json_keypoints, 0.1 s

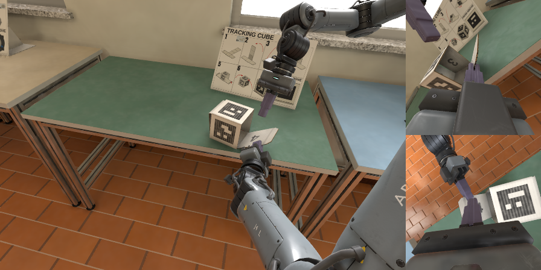R 342 18 159, -7 49 -87, 99 14 0, 0. L 316 49 55, 44 -88 -18, -59 -14 -80, 2. Base. Camera 92 550 535, 52 -55 -65, -70 -71 4
{"right": {"points": [350.1, -40.8, 262.6, 332.2, 17.1, 158.6, 352.0, 19.8, 158.6]}, "left": {"points": [262.3, 154.6, 75.9, 309.2, 47.7, 46.0, 322.0, 50.6, 63.3]}, "base": [0.0, 0.0, 0.000]}

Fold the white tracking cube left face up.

{"right": {"points": [350.1, -41.0, 262.7, 332.0, 16.9, 158.6, 352.2, 19.7, 158.7]}, "left": {"points": [286.0, 161.3, 92.5, 324.6, 52.1, 59.5, 339.2, 55.1, 72.8]}}
